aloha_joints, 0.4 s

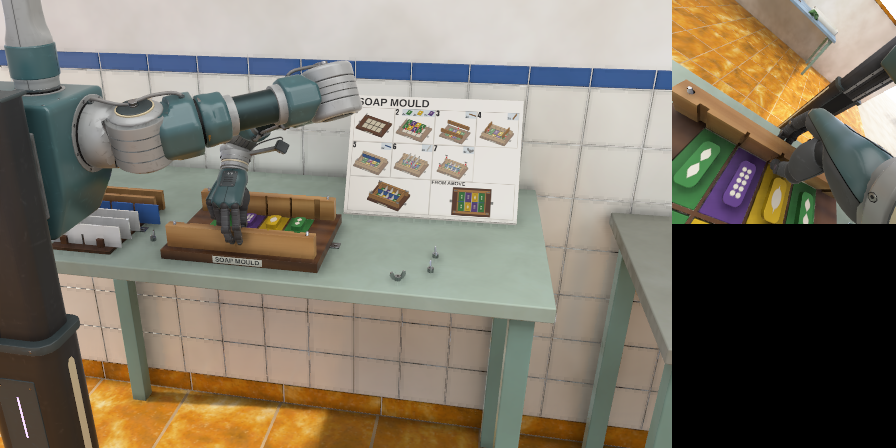R joints 103 56 -125 117 -63 89 54, 321 -222 61, -2 -5 -100, -100 0 2, 26, tips 16 26 125, 23 66 126, 6 67 126, -10 43 56, -22 41 51. Torso joints 703. Base. Camera -892 -689 669, 89 19 -42, 20 -98 -1
[1.801, 0.970, -2.181, 2.037, -1.107, 1.550, 0.939, 0.27, 0.016, 0.026, 0.125, 0.023, 0.066, 0.126, 0.006, 0.067, 0.126, -0.010, 0.043, 0.056, -0.022, 0.041, 0.051, 0.703, 0.000, 0.000, 0.000]

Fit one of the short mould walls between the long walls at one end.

[1.806, 0.974, -2.179, 2.040, -1.104, 1.555, 0.940, 0.32, 0.015, 0.024, 0.124, 0.023, 0.069, 0.125, 0.007, 0.069, 0.125, -0.010, 0.040, 0.065, -0.021, 0.039, 0.058, 0.704, 0.000, 0.000, 0.000]
